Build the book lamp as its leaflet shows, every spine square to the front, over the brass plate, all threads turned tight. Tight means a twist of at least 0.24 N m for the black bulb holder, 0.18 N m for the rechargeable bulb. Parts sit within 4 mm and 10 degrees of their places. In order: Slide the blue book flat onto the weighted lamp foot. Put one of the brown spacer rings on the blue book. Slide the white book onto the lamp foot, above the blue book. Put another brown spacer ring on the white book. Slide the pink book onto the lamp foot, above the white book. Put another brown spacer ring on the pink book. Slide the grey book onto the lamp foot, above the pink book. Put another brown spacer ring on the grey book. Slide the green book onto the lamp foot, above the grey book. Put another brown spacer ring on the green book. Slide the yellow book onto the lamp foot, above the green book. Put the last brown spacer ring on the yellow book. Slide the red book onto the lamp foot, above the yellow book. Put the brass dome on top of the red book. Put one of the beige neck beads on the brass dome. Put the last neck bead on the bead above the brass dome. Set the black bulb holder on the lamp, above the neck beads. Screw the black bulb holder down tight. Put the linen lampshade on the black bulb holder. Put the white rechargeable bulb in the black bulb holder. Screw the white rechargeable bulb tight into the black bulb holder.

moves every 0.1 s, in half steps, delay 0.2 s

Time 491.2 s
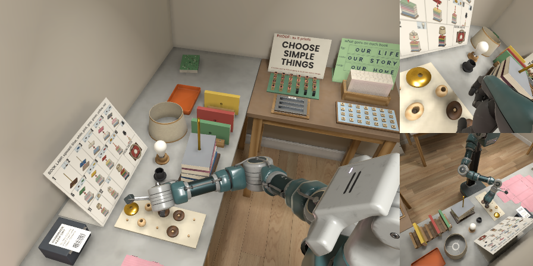C544 R461747414500600500494500600031t516515608i516579609m506543574r490540566l478539560e544698410

R501546497e499508494
R499538498
R499534498
R501532497
R503528496
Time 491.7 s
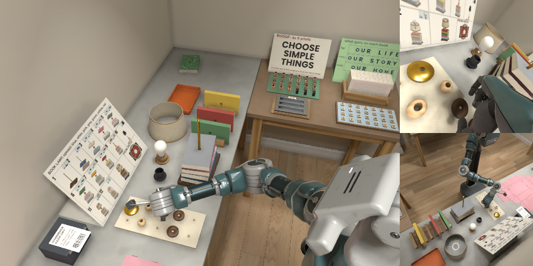C544 R460756414500600500494500600031t516515608i516579609m506543574r490540566l478539560e543701408

R502524499
R502514499
hold
hold
Rt501505499i501495499
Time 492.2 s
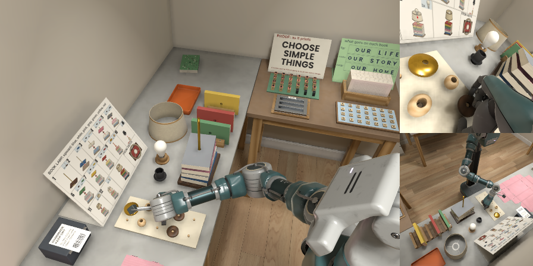C544 R460762414500600500494500600031t516515607i516579608m506543574r490540566l478539560e544702406

R501502497
hold
Rt500505500i500495501
Rt500499500i500500501
Rt500501500i500498500m500500499r500500499l501500499
R503498496t500503499i500497499m500500497r500500497l501500497
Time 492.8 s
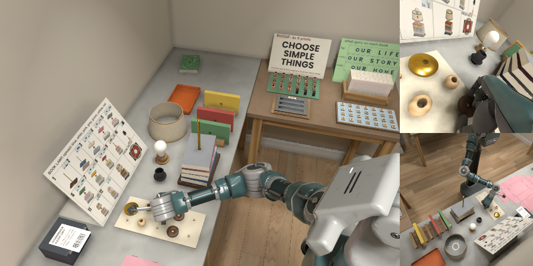C544 R460762414500600500494500600024t516520607i516573608m506543574r490540566l478539560e543703406

R503488496
R502476499t500504499i500496499m500500497r500500497l501500497
R502458499i501496499m500500497r500500497
R502442499500496500500m500500497r500500497l500500498
R504422503500486500500m500500497r500500497l500500498
R507408510500476500500
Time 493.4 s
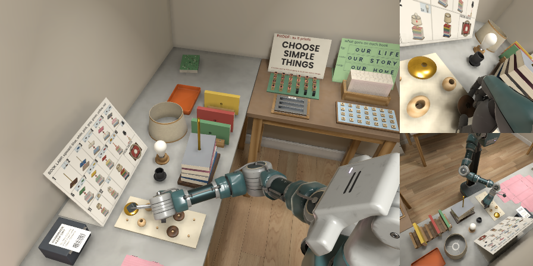C544 R461756414500600500493500600023t516520606i517573607m506544569r490540561l479539555e544700408

R514400520500474500500m500500497r500501498l500501498e529446544
R520398526499478498500
R525400532499484498500
R527402536500488500500i500496499m500501499r500501499l500501499
R531404538500492500500
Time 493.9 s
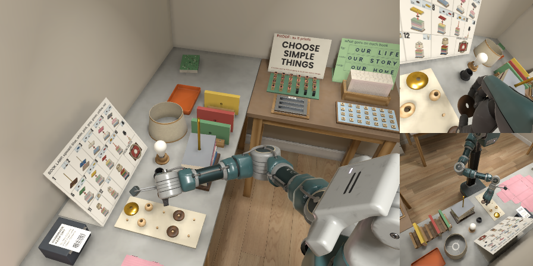C544 R464732419500600500475500597023t516520606i517573607m506544565r490541558l479540553e551688418

R532406542
R537408546
R539412550
R542416553502502499500e540452518
R546420555502506499500e537450515
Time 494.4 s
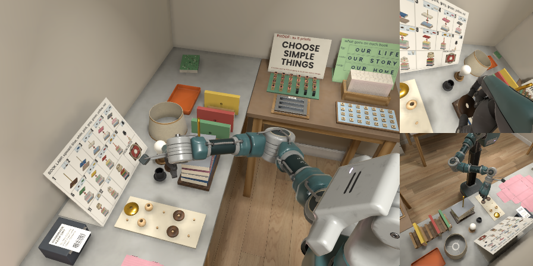C544 R472708431500600500471500596023t516520606i517573607m506545564r490541558l478541552e560676424

R549424558500508500500
R551428562500510500500
R557434563500514500500
R560442566500518500500
R566458569502524499500
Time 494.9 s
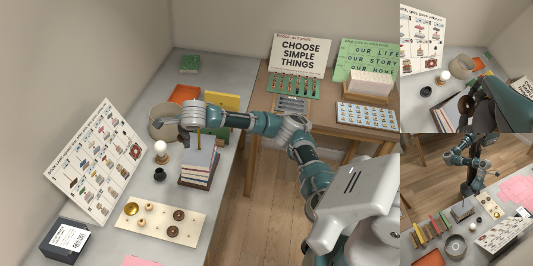C544 R484688446500600500477500597023t516520606i517573607m506545564r490541558l478541552e570665427

R569472570502528499500
R562494561502530499500
R551510548500528500500
R534520528500524500500
R519518511503518501500
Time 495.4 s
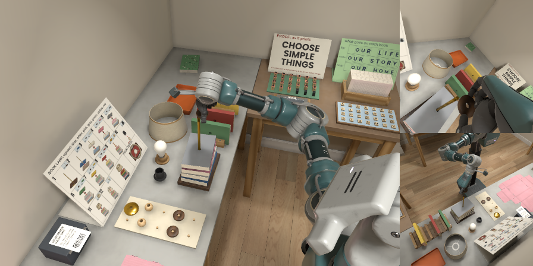C544 R501681464501600500500500600023t516520606i517573607m506545564r490541558l478541552e580659427

R507512501502512499500
hold
R501498497500500500500
hold
hold
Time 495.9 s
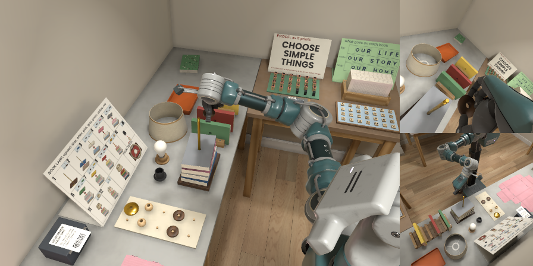C544 R504685467501600500511500599023t516520606i517573607m506545564r490541558l478541552e580659427

R485502496
R467506497
R456508493
R459508494
R473512496
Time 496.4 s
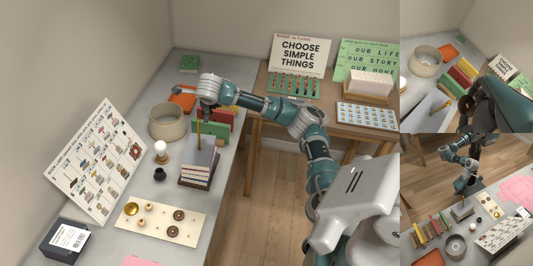C544 R499685467501600500511500599023t516520606i517573607m506545564r490541558l478541552e574663427

R489516501
R501512502
R503508501
R504506498
R503506496
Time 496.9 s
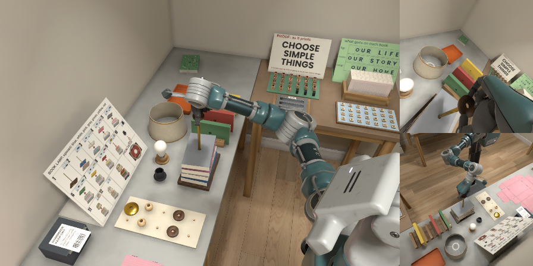C544 R494689467501600500511500599023t516520606i517573607m506545564r490541558l478541552e570665427

R501504497
R501504497t501503500r499501500
R501504497
hold
hold
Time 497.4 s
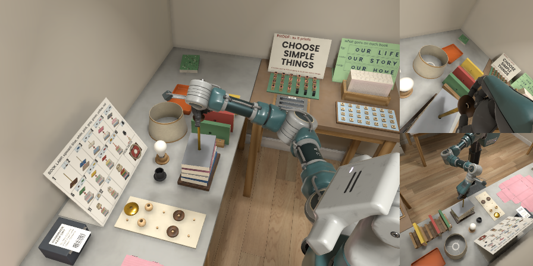C544 R495691467501600500511500599023t517520607i517573607m506545564r490542558l478541552e571665427

hold
R503504496501500511500
R503512496502500521500
R505514497504500530500
R504514496505500536500
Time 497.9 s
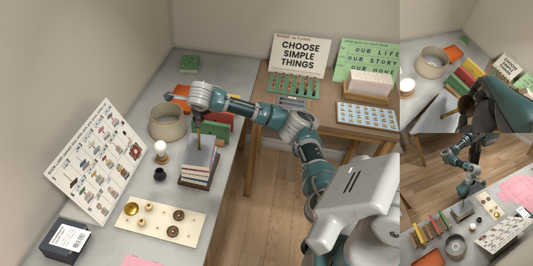C544 R494692467494600501511500599023t517520607i517573607m506545564r490542558l478541552e575664427

R502524495505500540500
R502538495505500540500
R502560495502498530500
R502580495499498521500
R501598497499500512500
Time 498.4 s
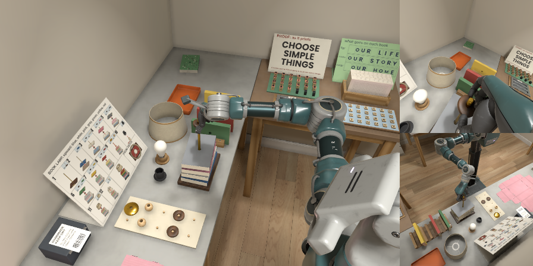C544 R494701468463593505511499599023t517520607i517573607m506545564r490542558l478541552e591650425

R501604497
R503594496
R503576496
R503554496
R501536497
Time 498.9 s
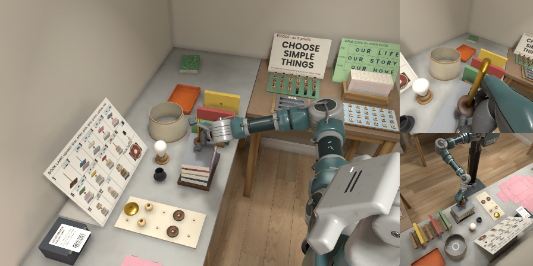C544 R494725468458591505511500599023t517520607i517573607m506545564r490542558l478541552e589655425

R501518497
hold
hold
hold
R501496497t500501499i500498499
